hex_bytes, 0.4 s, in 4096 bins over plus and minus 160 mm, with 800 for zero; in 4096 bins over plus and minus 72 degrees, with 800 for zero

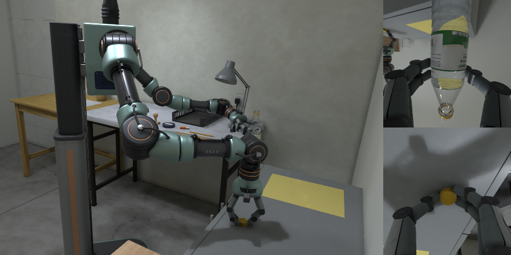R 186 525 776, 0 100 0, -99 0 16, 24, tips 0 -21 145, 12 19 147, -12 21 147. L 306 390 1284, 56 26 -79, 82 1 58, 51, tips 0 36 145, 12 -32 146, -12 -32 146. Camera 1342, 1 29 96, 100 -5 0

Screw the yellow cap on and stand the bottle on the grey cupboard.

7E97F2805800800800EE18008008008007EF7F68007F27FB800800800800800800B69800800800800800800800800800
